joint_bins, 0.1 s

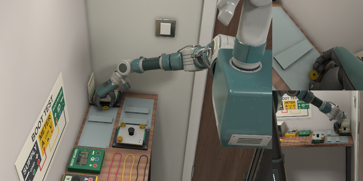R joints 11 53 -17 60 88 -41 -48, 504 -492 13, 1 1 -100, 96 26 1, 31, tips 15 24 125, 23 70 126, 6 70 125, -10 40 66, -21 39 59. Torso joints 857. Base. Camera 290 770 1108, 4 -78 -62, -100 -5 0

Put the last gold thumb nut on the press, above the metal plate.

129 127 128 126 128 128 127 84 128 128 128 128 128 128 128 128 128 128 128 128 128 128 128 128 128 128 128
